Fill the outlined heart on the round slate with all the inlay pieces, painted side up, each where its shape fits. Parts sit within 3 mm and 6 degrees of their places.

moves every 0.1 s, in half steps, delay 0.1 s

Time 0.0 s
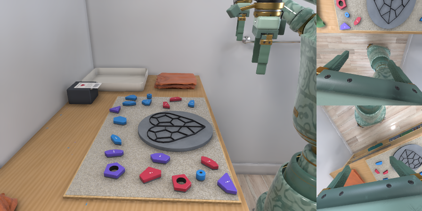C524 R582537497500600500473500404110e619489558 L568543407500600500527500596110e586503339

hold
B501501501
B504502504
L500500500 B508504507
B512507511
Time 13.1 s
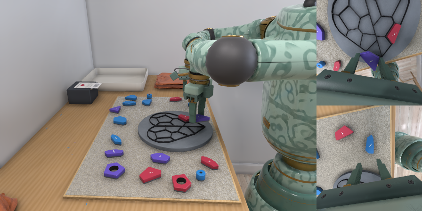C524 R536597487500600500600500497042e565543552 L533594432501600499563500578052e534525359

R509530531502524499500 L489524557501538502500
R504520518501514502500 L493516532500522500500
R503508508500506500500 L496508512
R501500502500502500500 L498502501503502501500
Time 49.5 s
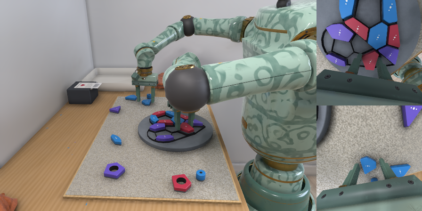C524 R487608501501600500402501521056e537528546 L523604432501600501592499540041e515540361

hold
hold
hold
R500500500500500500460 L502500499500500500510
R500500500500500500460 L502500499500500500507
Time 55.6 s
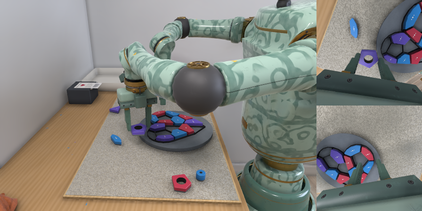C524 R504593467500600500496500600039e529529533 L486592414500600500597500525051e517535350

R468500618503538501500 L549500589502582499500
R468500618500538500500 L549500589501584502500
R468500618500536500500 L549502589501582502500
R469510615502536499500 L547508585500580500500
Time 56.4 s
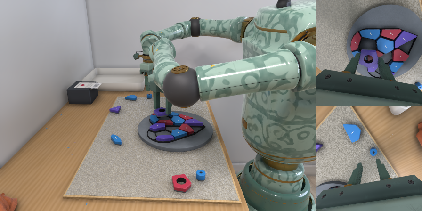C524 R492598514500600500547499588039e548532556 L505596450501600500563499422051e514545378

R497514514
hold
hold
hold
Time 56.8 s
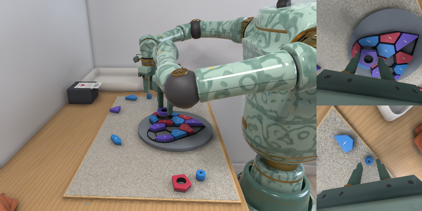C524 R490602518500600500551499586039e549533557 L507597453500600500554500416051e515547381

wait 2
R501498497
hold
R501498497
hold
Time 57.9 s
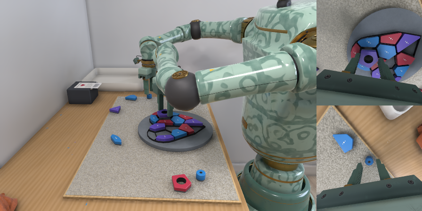C524 R490604518500600500550499586039e549535557 L507600453501600500554500416051e515549382

L502508499
R502502499 L502502499
hold
hold
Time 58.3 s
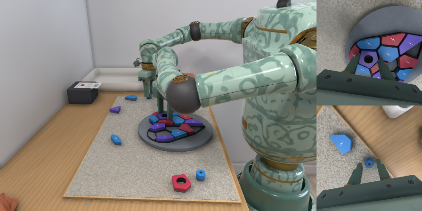C524 R490607518500600500551499586039e549536557 L507603453501600500553499415051e516551382

R500500500500500500461 L500498500500500500510
L500498500500500500506
hold
R502498499
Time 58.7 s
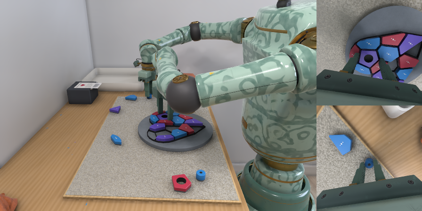C524 R490607518500600500551499586023e548536556 L507603453501600500553499415057e516551382

R502484499 L502484499
R502458499 L502458499
R504436488 L495446493501492502500
R510430469 L481454483500478500500
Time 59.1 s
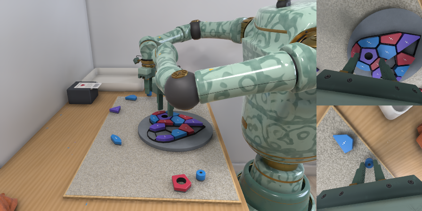C524 R490602518500600500551500586023e549534557 L507598453501600500554500416057e515548382

R516446443 L464470470500460500481
R522472418 L447486458500444500500
R527490399500498500500 L435496449500432500500
R530498394 L429498445500426500500e500490464
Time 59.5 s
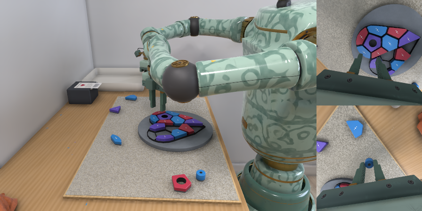C524 R494593504500600501551499586023e546530555 L498593446501600500578500437038e513542377

R530498389 L427498443500422500500
R530500389 L427498445500424500500
R530500389 L427502443500424500500
R529500392 L427508443500424500500
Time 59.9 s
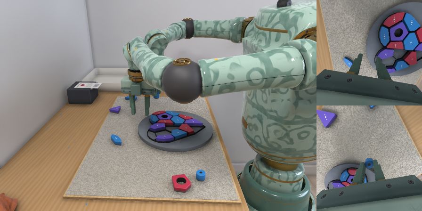C524 R500593481500600501551499586023e537531545 L482593435501600501599499488038e513539370

R529504396 L432520446498428501500
R527514403 L436536453499434503500
R522518420 L448544461501444502500
R516516443 L464540470501460502500
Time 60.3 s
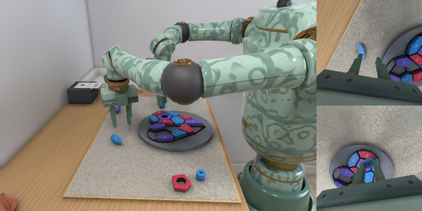C524 R505595460500600501551499586023e527534530 L468599424501600500592499538038e513539368

R510510469 L479526484498478501500
R506504487 L492514494498492501500
R502500499500500500500
L503498501
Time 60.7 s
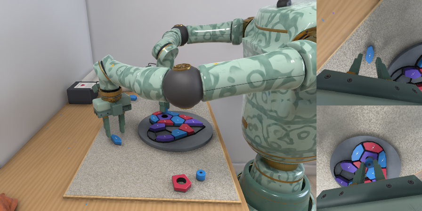C524 R506597454500600500551500586023e525536523 L464604421501600500586499552038e514542369

hold
hold
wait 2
R501500502
L501498502
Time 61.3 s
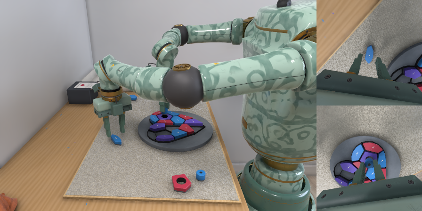C524 R506597454500600501551500586023e525536523 L464603421501600500586499551038e514542369

hold
hold
hold
R502504499 L502516499
R502512499 L503530501
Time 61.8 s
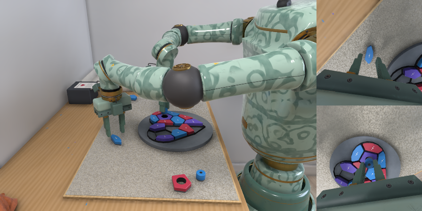C524 R506597454500600501551500586023e525536523 L464603421501600500586499551038e514542369

R502516499 L501530502
R502514499 L500520500
hold
R500502500 L502502499
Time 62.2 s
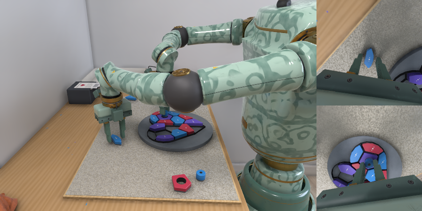C524 R507600454500600501551499586023e525538523 L464609421501600500586499551038e514545371

hold
hold
R500504500
R500510500
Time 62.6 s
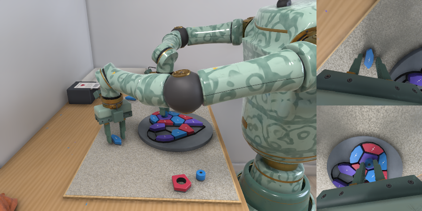C524 R506600454500600501551500586023e525538523 L464610421501600500586499551038e514545370

R502512499
R503512501
R503508501
R500502500
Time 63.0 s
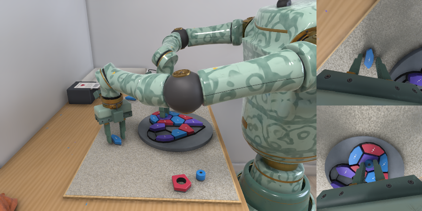C524 R507603454500600501551499586023e525540523 L464610421501600500586499551038e514545370

hold
hold
R502498499500500500510 L500498500500500500462
R502498499500500500507
hold
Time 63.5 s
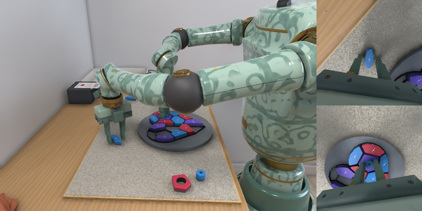C524 R506603454500600501551499586033e525540523 L464609421501600500586499551033e514545370

hold
R500496500 L502494499
R501472502 L502472499
R501448502500502500500 L503446501501502502500
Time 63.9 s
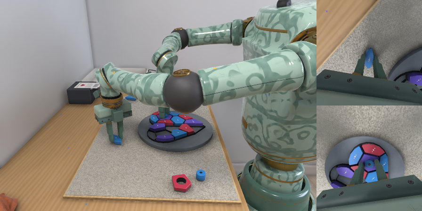C524 R506602454500600501551499586030e525540523 L464609421501600500586499551022e514545370

R497446510500508500500 L507432502500514500500
R492460518500516500532 L513434500500532500500
R482480532500526500500 L517450500500552500500
R474494541500534500500 L522464501500568500500
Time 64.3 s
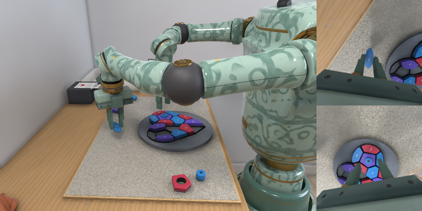C524 R505593457500600500557500582061e525535525 L466596421500600500593500537022e514539368

R471500549500540500500 L527482503499578498500
R471500551500542500500 L525494504500580500500
R471498549500542500500 L527500503500582500500
R471498549500540500500 L526500501500582500500
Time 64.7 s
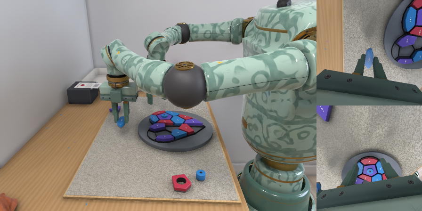C524 R499593467500600500579500562062e528535532 L471592422500600501598500481022e514539365

R469500549500542500500 L526500501500582500500
R471500551500542500500 L524500502500582500500
R471500549503542501500 L527500503500584500500
R471498549503540501500 L527500503500582500500
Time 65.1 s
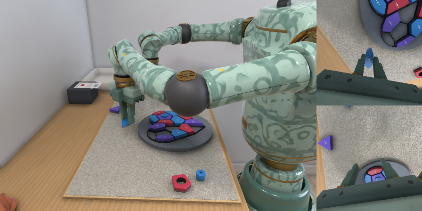C524 R492593478500600500594500535062e532536537 L476593422501600500570500429022e515543362

R471498549500542500500 L526500501500584500500
R470498551500542500500 L526502501500582500500
R470498551500540500500 L527502503500582500500
R471498549501540502500 L526504501500582500500
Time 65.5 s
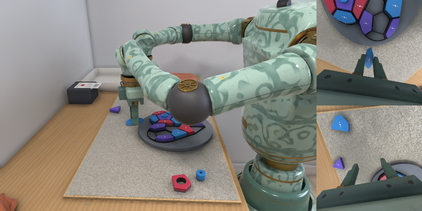C524 R486593488500600501600500505062e534537541 L481593423500600500517500401022e516547361

R471500549501542502500 L526504501500584500500
R471500549500542500500 L527506503500582500500
R471502551500542500500 L527508503500584500500
R471504549500542500500 L525510504500582500500
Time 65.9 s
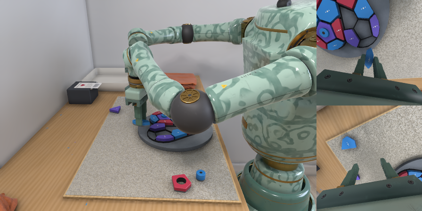C524 R479593499500600500597500475062e536537543 L486594423501600500458501409022e518552360

R471514549501542502500 L526510501500582500500e511536502
R471524549501542502500 L526512501500582500500
R474534546500538500500 L524512502500576500500
R474538541500534500500 L520510503500568500500
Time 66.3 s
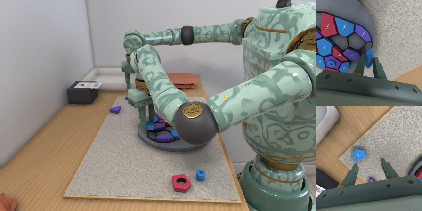C524 R473597509500600500585500447062e536539544 L491597424501600500414501448022e520559360

R481534530502524499500 L516508503500552500500
R488524519503516501500 L511506500500534500500
R495512510501508502500 L506502500500516500500
hold
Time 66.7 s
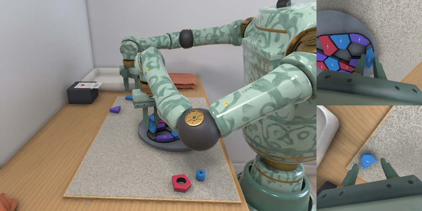C524 R470603515500600501575500434062e536543542 L494598424501600500402501480022e522563360

L502498499500500500500
hold
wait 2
R502512499 L499518498500504500500
R501524497 L499534496500506500500
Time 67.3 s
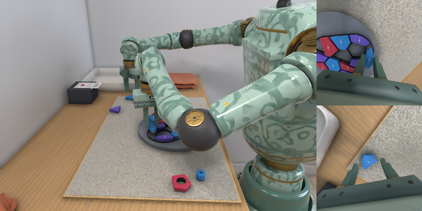C524 R470603515500600501575501434062e536543542 L495598424501600500402501480022e522563360

R501526497 L501532497
R502516499 L502518499501502502500
R503508501 L503508501
R500502500500502500500
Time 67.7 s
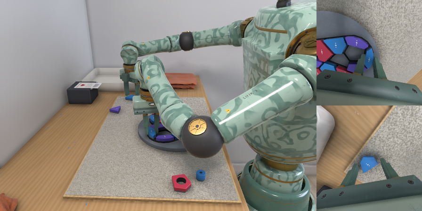C524 R470608515500600501575501434062e536546542 L494604423500600500401500483022e524568361

hold
hold
hold
hold
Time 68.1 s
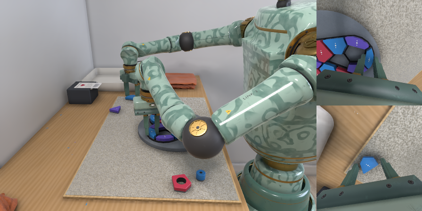C524 R470608515500600501574501433062e536546541 L495605424500600501401501483022e524568361

R502498499500500500460 L499500498500500500510
R502498499500500500460 L499500498500500500506
R502498499500500500460
R501498502500500500490
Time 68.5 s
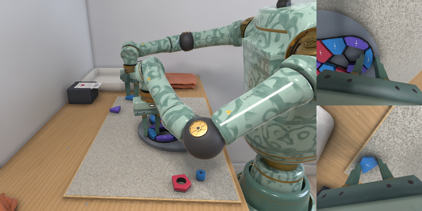C524 R470608515500600501574501433047e536546541 L494605423501600501401501483028e525568361

R501484502500500500490 L503484501
R500458500500500500490 L503458501
R506438492500490500500 L502442495500496500500
R514430480500474500500 L507442485500490500500
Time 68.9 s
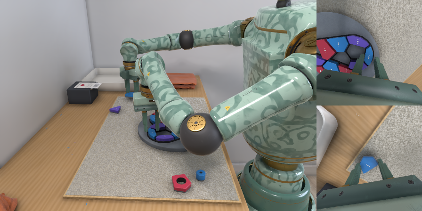C524 R470603515500600501575501434047e536544542 L494600424500600501401500483028e523565360

R521442463500456500500 L511458473500480500538e493466469
R530462447500436500500 L516480462499470498500
R537482436500422500500 L518494455499462498500
R539492431500414500500 L519500451500458500500
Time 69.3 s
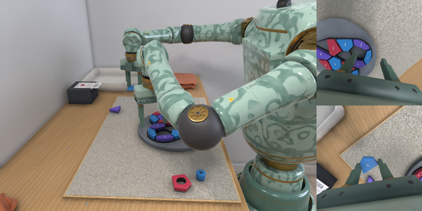C524 R474593506500600501594501466047e536538543 L497593417501600501406501467066e521558354

R538498429500412500500 L520500450500458500500
R538498429500412500500 L520500450499460498500
R541498430499412498500 L519498451499460498500
R541500430499412498500 L519498451500458500500
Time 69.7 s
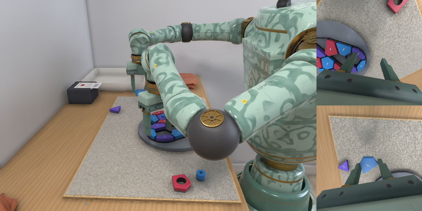C524 R482593492499600501596500529047e534535542 L501593407500600501420501440066e524555343

R538498429500414500500 L520500450500458500500
R540498428500412500500 L520500450499458498500
R540498428500412500500 L520500450499460498500e531492455
R540498428500412500500 L520500450500460500500
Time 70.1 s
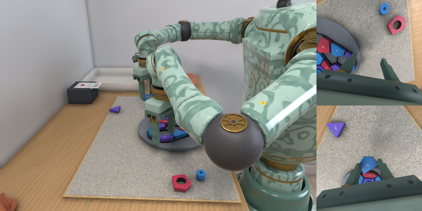C524 R490593477500600501559499581047e531533537 L504593396500600501442501418066e530552332

R541498430499414498500 L520500450500460500500
R541498430499412498500 L519500451499458498500
R539498431498412501500 L519502451499458498500
R540500428498412501500 L520504450500458500500
